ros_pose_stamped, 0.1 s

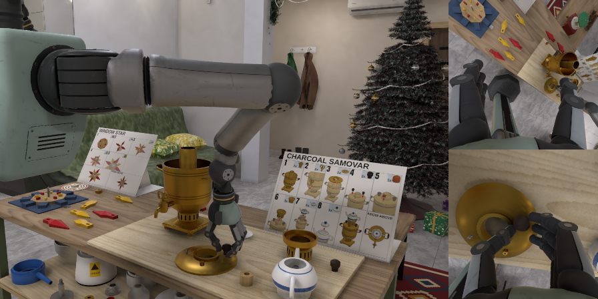R 485 -257 58, 12 2 -99, 26 -97 2, 26, tips 0 -22 145, 23 18 145, 0 23 147, -23 17 145. L 357 346 530, 43 -6 -90, 52 -80 30, 126, tips 0 76 145, 23 -74 147, 0 -74 147, -23 -74 147. Base. Camera -381 -818 536, 82 54 -19, 55 -83 1
right_pose: {position: {x: 0.4846, y: -0.2567, z: 0.0576}, orientation: {x: -0.989, y: -0.131, z: -0.062, w: 0.000}}
right_gripper: {position: 0.0265}
right_thumb: {thumb_x: 0.0000, thumb_y: -0.0216, thumb_z: 0.1446}
right_index: {index_x: 0.0230, index_y: 0.0180, index_z: 0.1451}
right_middle: {middle_x: 0.0000, middle_y: 0.0226, middle_z: 0.1465}
right_ring: {ring_x: -0.0230, ring_y: 0.0171, ring_z: 0.1450}
left_pose: {position: {x: 0.3572, y: 0.3459, z: 0.5303}, orientation: {x: 0.927, y: 0.301, z: 0.199, w: 0.099}}
left_gripper: {position: 0.1261}
left_thumb: {thumb_x: 0.0000, thumb_y: 0.0758, thumb_z: 0.1449}
left_index: {index_x: 0.0230, index_y: -0.0741, index_z: 0.1465}
left_middle: {middle_x: 0.0000, middle_y: -0.0741, middle_z: 0.1465}
left_ring: {ring_x: -0.0230, ring_y: -0.0741, ring_z: 0.1465}
base: {forward: 0.0000, left: 0.0000, turn_left: 0.000}

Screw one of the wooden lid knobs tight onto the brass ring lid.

right_pose: {position: {x: 0.4865, y: -0.2578, z: 0.0588}, orientation: {x: -0.991, y: -0.132, z: -0.005, w: -0.008}}
right_gripper: {position: 0.0351}
right_thumb: {thumb_x: 0.0000, thumb_y: -0.0263, thumb_z: 0.1445}
right_index: {index_x: 0.0230, index_y: 0.0246, index_z: 0.1459}
right_middle: {middle_x: 0.0000, middle_y: 0.0263, middle_z: 0.1465}
right_ring: {ring_x: -0.0230, ring_y: 0.0251, ring_z: 0.1460}
left_pose: {position: {x: 0.3573, y: 0.3460, z: 0.5302}, orientation: {x: 0.927, y: 0.301, z: 0.200, w: 0.099}}
base: {forward: -0.0002, left: -0.0002, turn_left: 0.000}
